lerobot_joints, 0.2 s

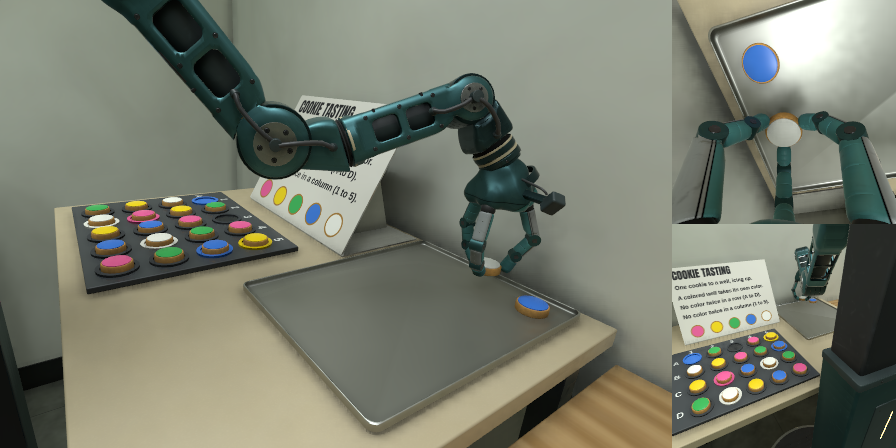R joints 18 32 78 -14 -72 -160, 582 -194 52, 0 0 -100, -78 63 0, 40, tips 0 -28 152, 24 14 152, -25 14 152. Torso joints 710. Base. Camera 91 -558 296, 48 81 -33, 87 -49 5
{"j1.pos": 18.5, "j2.pos": 32.3, "j3.pos": 78.0, "j4.pos": -13.7, "j5.pos": -72.4, "j6.pos": -159.6, "grip.pos": 27, "thumb_x.pos": 0.0, "thumb_y.pos": -28.2, "thumb_z.pos": 151.9, "index_x.pos": 24.2, "index_y.pos": 14.0, "index_z.pos": 151.8, "middle_x.pos": -24.7, "middle_y.pos": 14.2, "middle_z.pos": 151.9, "t1.pos": 710.5, "forward.pos": 0.0, "left.pos": 0.0, "turn_left.pos": 0.0}

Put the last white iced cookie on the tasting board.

{"j1.pos": 18.0, "j2.pos": 26.5, "j3.pos": 89.9, "j4.pos": -13.0, "j5.pos": -78.2, "j6.pos": -161.6, "grip.pos": 17, "thumb_x.pos": 0.0, "thumb_y.pos": -20.7, "thumb_z.pos": 149.5, "index_x.pos": 14.6, "index_y.pos": 8.8, "index_z.pos": 148.6, "middle_x.pos": -14.9, "middle_y.pos": 9.0, "middle_z.pos": 148.7, "t1.pos": 710.4, "forward.pos": 0.0, "left.pos": 0.0, "turn_left.pos": 0.0}
